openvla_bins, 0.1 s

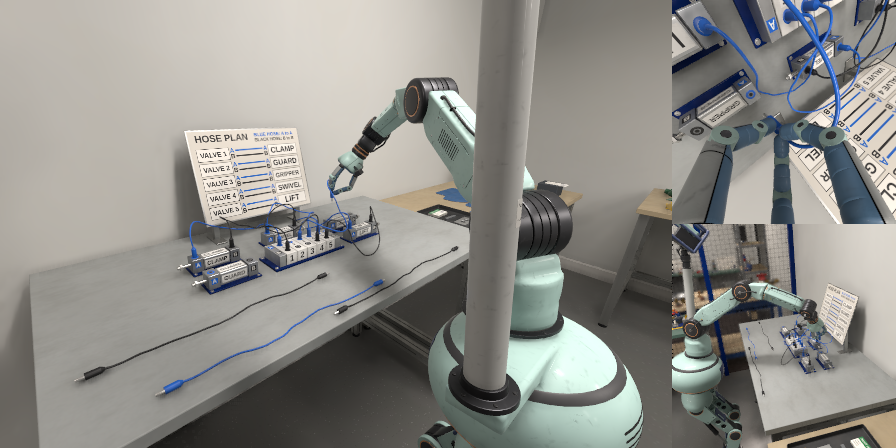R -14 -130 1187, -60 74 29, -78 -63 -1, 6, tips 0 -19 147, 6 0 140, -7 1 141. Base. Camera 1321, 3 -93 -36

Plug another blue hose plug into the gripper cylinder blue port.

128 142 134 126 128 129 11 128 128 128 128 128 128 128 128 128 128 128 128
